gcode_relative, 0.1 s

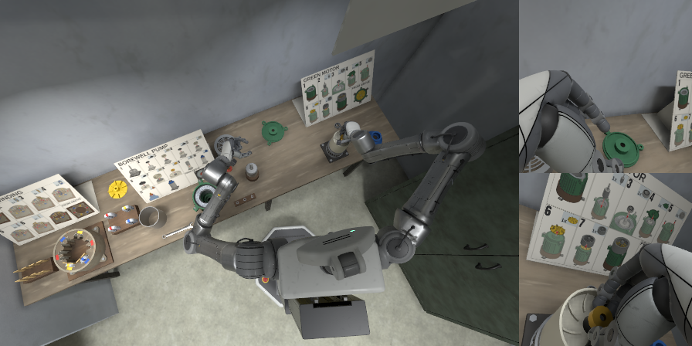R 618 -235 182, 0 2 -100, 99 -15 0, 19, tips 15 30 134, 26 65 135, 6 66 135, -11 47 60. L 553 238 290, 19 -74 -64, -97 -25 0, 21, tips 14 -25 134, 17 -77 135, 7 -47 80, -11 -44 71. Base. Camera 97 202 1436, 28 -1 -96, -7 -100 -1

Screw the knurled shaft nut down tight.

T1 G91 G1 X-0.3 Y-0.6 Z-0.1 A0.0 B0.0 C-12.1 S4.1
T2 G91 G1 X0.0 Y0.0 Z0.0 A0.0 B0.0 C0.0 S20.6
